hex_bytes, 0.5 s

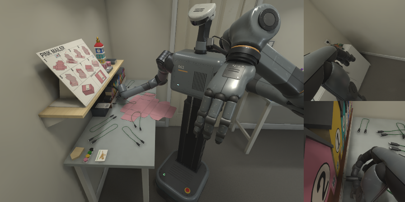R -337 721 1281, -50 86 12, 31 5 95, 0, tips 14 35 107, 25 54 110, 6 45 64, -14 43 57. L 146 219 288, 0 100 0, 62 0 79, 96, tips 17 13 122, 29 -106 123, 6 -107 125, -18 -107 121. Base. Camera 743, 0 51 86, 100 0 0

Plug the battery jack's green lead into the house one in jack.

8007FA7FD800800800FFF7F08147F47FA7EE7E58008008008008008007F780B7FF800800800000800800800800800800800800800800800800801800803
